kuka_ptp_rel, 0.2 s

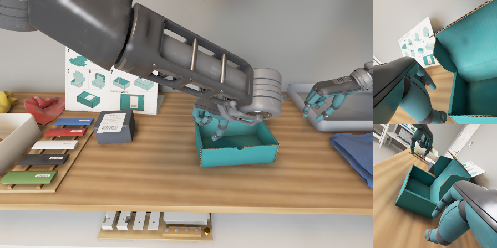R joints -40 68 -81 98 -124 -53 128, -137 -255 126, 14 21 -97, 55 79 26, 14, tips 15 27 124, 15 67 125, 7 43 74, -10 40 66. L joints -53 28 -70 97 82 82 -60, -85 86 147, 25 4 -97, -96 -15 -25, 30, tips 15 -16 124, 15 -77 125, 6 -43 74, -10 -40 66. Torso joints 591. Base. Camera -486 324 471, 76 -33 -55, -41 -91 -1

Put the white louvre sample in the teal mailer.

R: PTP_REL {A1 -0.04, A2 0.08, A3 -0.02, A4 -0.03, A5 -0.01, A6 -0.09, A7 0.04}
R: GRIP(13.9)
L: PTP_REL {A1 0.10, A2 5.47, A3 1.95, A4 5.25, A5 2.56, A6 -3.14, A7 -1.67}
L: GRIP(29.8)
